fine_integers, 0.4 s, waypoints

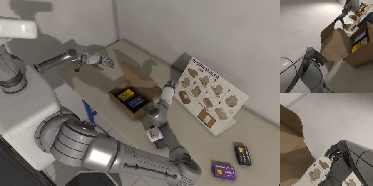R 699 -124 1060, 77 22 -60, 57 21 80, 84, tips 10 1 134, 25 101 136, 6 101 135, -11 101 131. L 612 370 997, 58 -25 -77, -41 73 -54, 84, tips 10 -1 134, 25 -101 135, 7 -101 135, -11 -102 131. Base. Camera 27 -559 1890, 47 49 -73, 71 -71 -1
69895,-12414,106029,14072,19539,9398,8414,1038,63,13422,2479,10105,13570,649,10089,13526,-1113,10142,13124,61218,36956,99668,-7915,24375,-6053,8434,1042,-58,13372,2499,-10113,13525,651,-10111,13533,-1141,-10183,13147,0,0,0

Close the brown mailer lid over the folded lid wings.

70430,-9719,106043,14105,19550,9426,8429,1025,51,13419,2478,10116,13569,648,10099,13528,-1110,10075,13124,65616,35406,102180,-10891,22393,-8072,8410,1061,-46,13373,2495,-10092,13522,653,-10123,13535,-1143,-10169,13148,7,-9,2
